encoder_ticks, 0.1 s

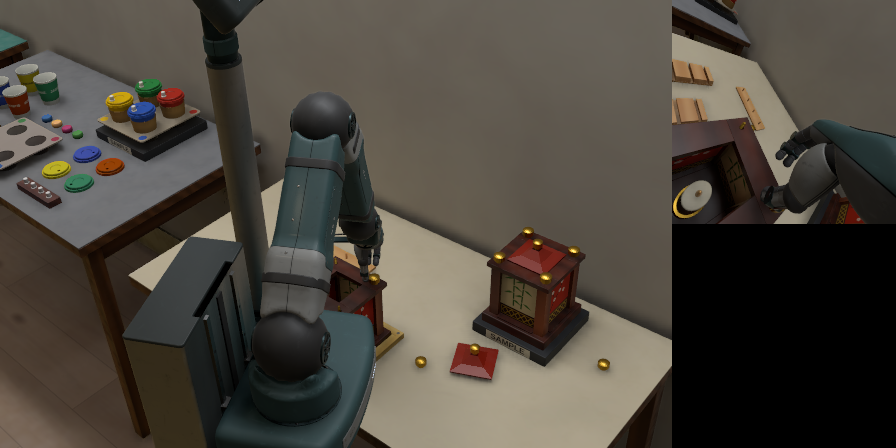R joints -91 40 117 -14 0, 36 533 191, 0 -1 -100, -1 100 -1, 40, tips 17 18 124, 24 73 126, 7 73 125. Torso joints 753. Base. Camera 430 -855 1361, -26 77 -59, 96 27 -7
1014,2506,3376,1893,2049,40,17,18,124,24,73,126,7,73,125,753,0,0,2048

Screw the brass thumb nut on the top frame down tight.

1018,2520,3344,1908,2049,35,16,23,124,24,74,126,7,73,125,753,0,0,2048
